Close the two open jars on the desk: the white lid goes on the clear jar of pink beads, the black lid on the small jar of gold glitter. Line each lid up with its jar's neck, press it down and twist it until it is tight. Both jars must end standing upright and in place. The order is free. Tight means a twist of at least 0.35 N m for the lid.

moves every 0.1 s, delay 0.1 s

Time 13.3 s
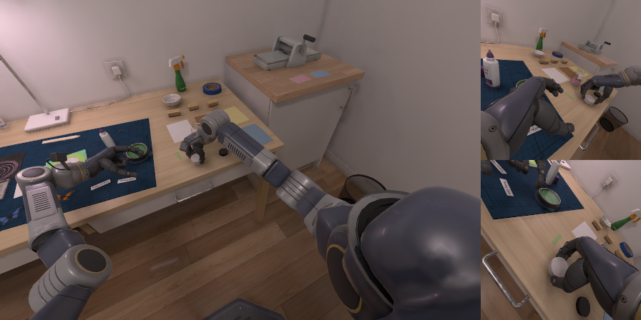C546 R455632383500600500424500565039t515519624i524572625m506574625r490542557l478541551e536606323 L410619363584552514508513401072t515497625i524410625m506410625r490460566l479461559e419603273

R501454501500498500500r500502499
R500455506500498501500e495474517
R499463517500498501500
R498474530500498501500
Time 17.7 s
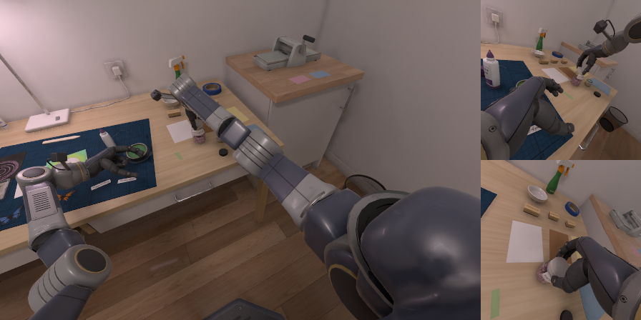C546 R453616416498600503510497599039t514520624i524572625m506574625r490543556l478542551e508578331 L410619363584552514508513401072t515497625i524410625m506410625r490460566l479461559e419602274

hold
R502507498500502500500
hold
hold
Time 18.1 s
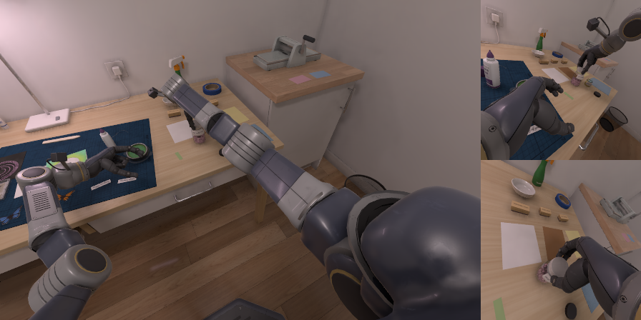C546 R453616416498600504521497598038t516519624i524572625m506574624r490543556l478542551e502573329 L410619363584552514508513401072t515497625i524410625m506410625r490460566l479461559e419602274

hold
hold
hold
hold
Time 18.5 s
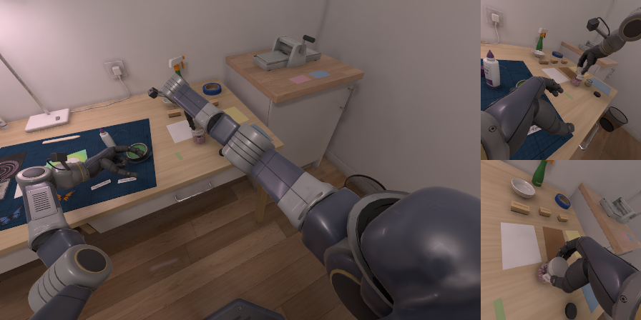C546 R453616416498600504521497598038t516519624i524572625m506574624r490543556l478542551e502573329 L410619363584552514508513401072t515497625i524410625m506410625r490460566l479461559e419602274

R502503498
R502499498
R501494499
R500488497500499500500
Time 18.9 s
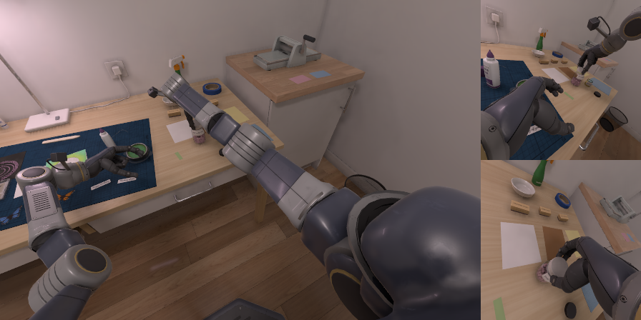C546 R453615415499600503521498598039t517519624i524572625m506574624r490543556l478542551e502573329 L410619363584552514508513401072t515497625i524410625m506410625r490460566l479461559e419602273

R498485491501491500500
R496488485502483501500 L501499498
R495491481502477501500t501533490i497483496m500486496
R491493475502469501500
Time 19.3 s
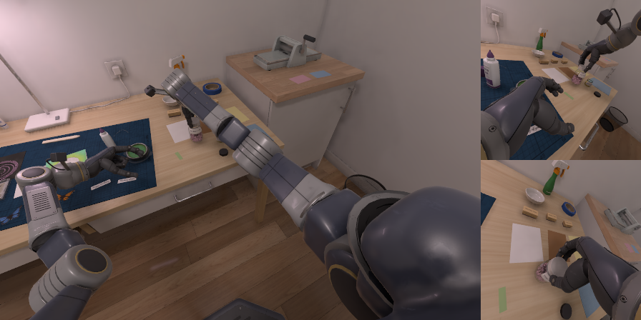C546 R452610411498600504504496600039t518519624i524572625m506573624r490543556l478542551e508578330 L410619363584552514508513401072t515497625i524410625m506410625r490460566l479461559e419603273

R488494470502462501500e527526500
R486494468503460501500e524521499
R486494468503459502500e517515498
R486495467503459501500e512510498
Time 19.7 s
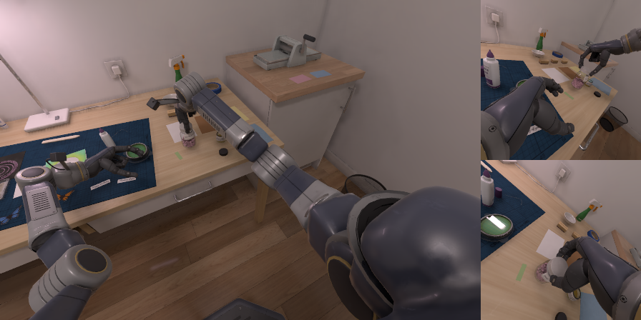C546 R446608398494600506450492586039t517519624i523573625m506574625r490543556l478542551e519590330 L410619362584552514508513401072t515497625i524410625m506410625r490460566l479461559e419603273

R486495467504459500500
R486496468504458500500
R486495469504458500500t501532490m500485495
R486496470504459500500
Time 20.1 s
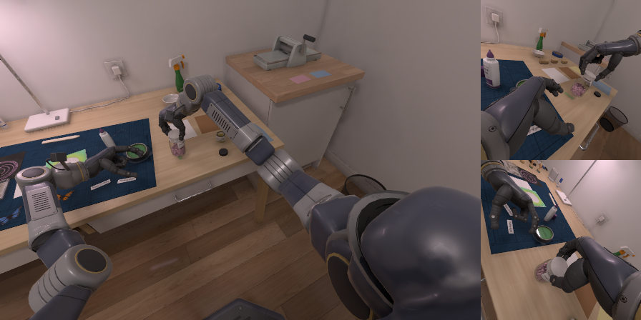C546 R439607385490599507409488539039t517519624i523573625m506574625r490543556l478542551e523593329 L410619363584552514508513401072t515497625i524410625m506410625r490460566l479461559e419603273

R487497471505459499500
R489498474505459498500
R490499476505459498500 L502499499
R490500476506459498500 L509499500
